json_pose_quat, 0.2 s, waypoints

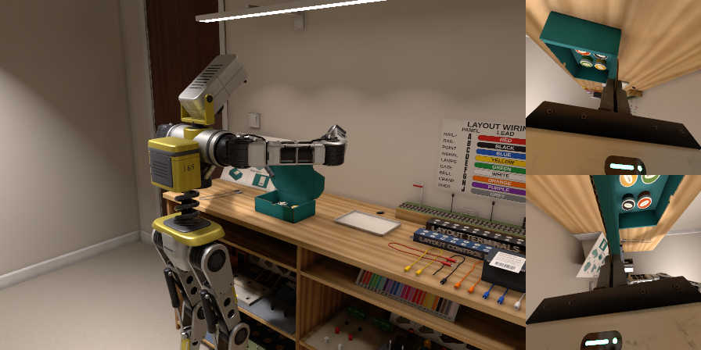R 540 -120 247, 11 74 -66, -99 0 -16, 2. L 545 101 144, 2 -72 -70, 100 1 2, 2. Base. Camera -823 -1177 647, 69 68 -26, 70 -71 -1
{"right": {"position": [0.540, -0.120, 0.247], "rotation": [0.339, -0.668, 0.619, 0.234], "gripper": 0.002}, "left": {"position": [0.545, 0.101, 0.144], "rotation": [0.282, 0.651, 0.651, -0.269], "gripper": 0.002}, "base": [0.000, 0.000, 0.000]}

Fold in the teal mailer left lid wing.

{"right": {"position": [0.534, -0.120, 0.245], "rotation": [0.389, -0.686, 0.589, 0.178], "gripper": 0.000}, "left": {"position": [0.544, 0.102, 0.144], "rotation": [0.281, 0.651, 0.652, -0.270], "gripper": 0.000}}
